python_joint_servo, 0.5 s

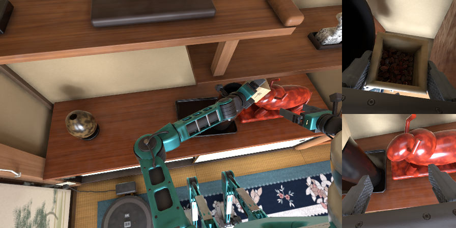R joints 26 84 -41 137 -145 58 64, 434 -307 334, 73 2 -68, 3 -100 0, 94. L joints 69 14 -85 87 -148 21 125, 546 -159 360, 51 -81 -30, 8 -31 95, 86. Torso joints 29. Camera 197 253 944, 43 -9 -90, -16 -99 2
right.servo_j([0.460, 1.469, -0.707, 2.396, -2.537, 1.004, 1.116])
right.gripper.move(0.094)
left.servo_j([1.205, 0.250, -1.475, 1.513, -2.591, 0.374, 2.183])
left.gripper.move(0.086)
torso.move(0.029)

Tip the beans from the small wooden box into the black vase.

right.servo_j([0.461, 1.469, -0.707, 2.396, -2.535, 1.005, 1.116])
left.servo_j([1.277, 0.296, -1.593, 1.437, -2.230, 0.101, 2.209])
left.gripper.move(0.076)
